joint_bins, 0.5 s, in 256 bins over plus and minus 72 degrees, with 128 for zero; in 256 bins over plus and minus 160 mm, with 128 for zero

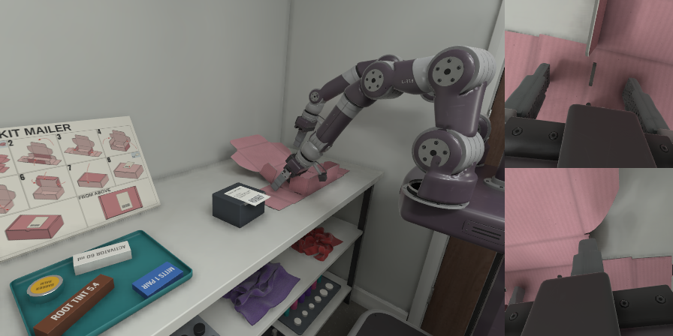R joints -4 43 17 62 3 39 1, 642 -135 112, 32 6 -95, 3 -100 -6, 0. L joints -16 6 81 58 -75 14 88, 536 106 23, 56 8 -82, 6 -100 -5, 93. Torso joints 630. Base. Camera -14 902 423, 62 -70 -34, -74 -67 4

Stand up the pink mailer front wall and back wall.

127 129 133 131 128 120 128 0 128 128 128 128 128 128 128 255 128 128 128 128
